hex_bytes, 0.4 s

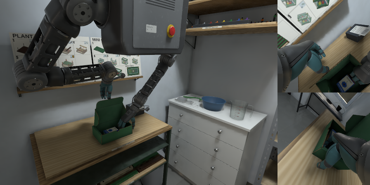R -61 535 920, -3 99 10, -81 3 -58, 63, tips 15 8 124, 20 85 126, 4 86 125, -12 86 122. L -189 320 931, 0 100 0, 44 0 -90, 39, tips 15 -20 124, 21 -75 125, 4 -75 125, -13 -76 122. Base. Camera 1446, 1 29 96, 100 -2 0

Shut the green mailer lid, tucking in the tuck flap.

8008008008008008004B28008008007FF8097F080080080080080080082A8E98B483D8007F88D18098157F7800800800800800800800800800800800800
